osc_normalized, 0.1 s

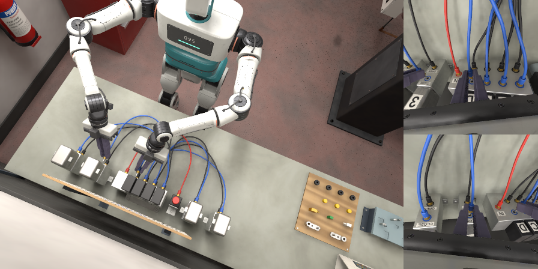R 682 -148 112, 49 20 -85, 0 97 23, 12. L 682 11 111, 49 -21 -85, 1 97 -23, 12. Base. Camera 826 212 1241, -33 -1 -94, -37 92 12

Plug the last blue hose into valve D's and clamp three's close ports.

[0.021, 0.001, 0.000, 0.000, 0.000, 0.000, 1.00, 0.023, -0.002, -0.002, 0.003, -0.005, -0.005, 1.00, 0.000, 0.000, 0.000]
